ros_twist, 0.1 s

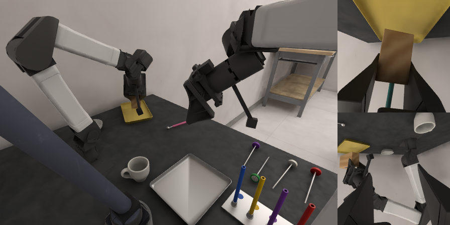R 251 3 1046, -25 74 -62, -92 -38 -8, 75. L 359 381 945, 47 60 -65, -74 67 7, 44. Camera -97 -207 1275, 66 57 -49, 64 -77 -3

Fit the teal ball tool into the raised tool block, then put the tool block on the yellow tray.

right_twist: {linear: {x: 0.000, y: 0.000, z: 0.000}, angular: {x: 0.00, y: 0.00, z: 0.00}}
right_gripper: {position: 0.075}
left_twist: {linear: {x: -0.001, y: 0.021, z: -0.003}, angular: {x: 0.01, y: -0.04, z: 0.12}}
left_gripper: {position: 0.034}
